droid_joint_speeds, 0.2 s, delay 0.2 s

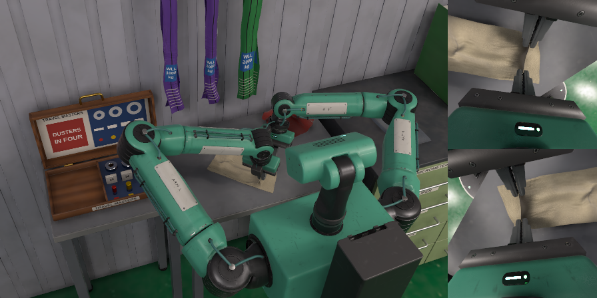R joints 98 39 -95 108 -66 81 -66, 502 -104 40, -23 23 -95, 73 68 -1, 2. L joints 113 17 -106 119 92 -62 54, 455 -49 40, 19 -21 -96, -74 -67 0, 3. Torso joints 461. Base. Camera -529 549 1282, 65 -30 -70, -39 -92 3

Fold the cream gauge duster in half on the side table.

[-0.07, 0.01, -0.03, 0.02, -0.08, -0.06, -0.01, 0.95, -0.07, -0.03, -0.06, 0.01, -0.12, 0.04, 0.06, 0.96, 0.000, 0.000, 0.000, 0.00]
